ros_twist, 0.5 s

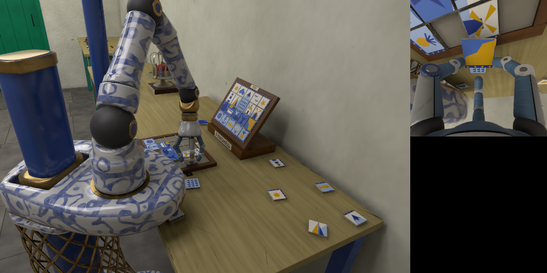R 176 294 71, 13 -30 -95, 98 -7 16, 47, tips 0 -36 147, 31 19 146, -19 11 143. Base. Camera 423 -533 626, -20 86 -47, 97 25 4

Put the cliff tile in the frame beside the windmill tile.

twist: {linear: {x: -0.078, y: -0.006, z: -0.017}, angular: {x: -0.03, y: -0.02, z: 0.47}}
gripper: {position: 0.032}
thumb: {thumb_x: 0.000, thumb_y: 0.000, thumb_z: 0.000}
index: {index_x: 0.000, index_y: 0.000, index_z: 0.000}
middle: {middle_x: 0.000, middle_y: 0.000, middle_z: 0.000}
cmd_vel: {linear: {x: 0.000, y: 0.000}, angular: {z: 0.000}}
